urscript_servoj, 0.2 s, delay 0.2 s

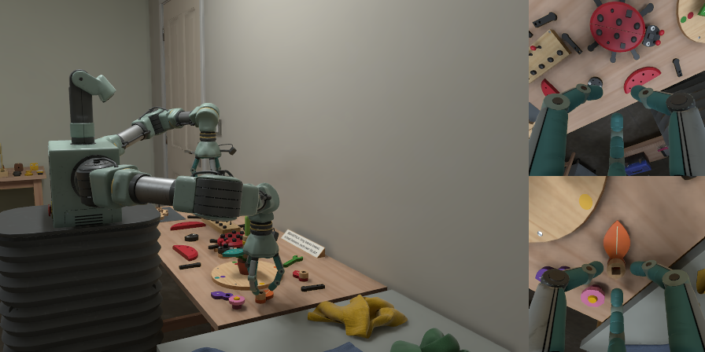R joints 95 61 -107 114 -120 92 -75, 431 -327 47, 0 0 -100, 18 -98 0, 41, tips 0 -29 147, 24 14 147, -24 14 147. L joints 113 40 -95 107 -109 116 -60, 453 183 246, -1 0 -100, 2 -100 0, 43, tips 0 29 146, 25 -15 146, -25 -14 146. Torso joints 313. Base. Camera -66 -1413 549, 42 89 -17, 91 -42 1
servoj([1.6659, 1.0716, -1.8756, 1.9928, -2.1007, 1.6126, -1.3176]) # right
rq_move(182) # right
set_thumb([0.000, -0.029, 0.147]) # right
set_index([0.024, 0.014, 0.147]) # right
set_middle([-0.024, 0.014, 0.147]) # right
servoj([1.9764, 0.6940, -1.6578, 1.8676, -1.8969, 2.0247, -1.0500]) # left
rq_move(179) # left
set_thumb([0.000, 0.029, 0.146]) # left
set_index([0.025, -0.015, 0.146]) # left
set_middle([-0.025, -0.014, 0.146]) # left
set_torso([0.313])
set_base([0.000, 0.000, 0.0000])

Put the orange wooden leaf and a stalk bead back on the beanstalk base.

servoj([1.5845, 1.0571, -1.8780, 1.9744, -2.1343, 1.5443, -1.2456]) # right
rq_move(181) # right
set_index([0.025, 0.015, 0.147]) # right
